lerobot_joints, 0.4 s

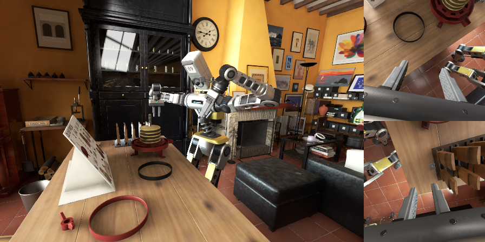R joints 101 68 -79 132 -72 103 -4, 306 -245 210, 0 0 -100, 94 -35 0, 28. L joints 144 76 -120 100 -56 89 -39, 404 332 306, 20 -43 -88, -91 -42 0, 62. Torso joints 414. Base. Camera 998 864 425, -64 -74 -20, -76 65 2
{"right_j1.pos": 101.2, "right_j2.pos": 68.4, "right_j3.pos": -78.8, "right_j4.pos": 131.8, "right_j5.pos": -72.2, "right_j6.pos": 103.2, "right_j7.pos": -3.7, "right_grip.pos": 25, "left_j1.pos": 144.4, "left_j2.pos": 76.3, "left_j3.pos": -120.2, "left_j4.pos": 99.5, "left_j5.pos": -55.7, "left_j6.pos": 89.3, "left_j7.pos": -38.8, "left_grip.pos": 56, "t1.pos": 414.4, "forward.pos": 0.0, "left.pos": 0.0, "turn_left.pos": 0.0}

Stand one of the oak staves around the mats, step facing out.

{"right_j1.pos": 97.2, "right_j2.pos": 63.8, "right_j3.pos": -80.8, "right_j4.pos": 123.3, "right_j5.pos": -78.6, "right_j6.pos": 101.3, "right_j7.pos": -9.3, "right_grip.pos": 25, "left_j1.pos": 144.4, "left_j2.pos": 76.2, "left_j3.pos": -120.2, "left_j4.pos": 99.5, "left_j5.pos": -55.7, "left_j6.pos": 89.3, "left_j7.pos": -38.8, "left_grip.pos": 56, "t1.pos": 414.4, "forward.pos": 0.3, "left.pos": 0.0, "turn_left.pos": 0.0}
